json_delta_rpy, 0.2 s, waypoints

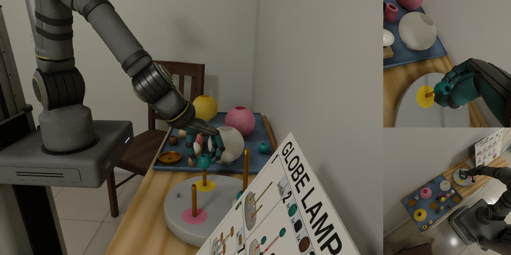R 432 -86 99, 0 0 -100, 92 40 0, 25, tips 13 19 104, 17 57 105, 3 58 105. Base. Camera 479 -659 410, -12 92 -38, 99 12 -3

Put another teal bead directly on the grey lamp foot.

{"arm": {"position": {"x": 2.2, "y": 0.8, "z": -18.7}, "grip": 0.13, "thumb": {"thumb_x": 0.9, "thumb_y": 15.4, "thumb_z": -3.7}, "index": {"index_x": -0.4, "index_y": -9.5, "index_z": -2.4}, "middle": {"middle_x": 0.4, "middle_y": -5.7, "middle_z": -2.2}}, "base": {"forward": 0.4, "left": -0.3, "turn_left": 0.0}}
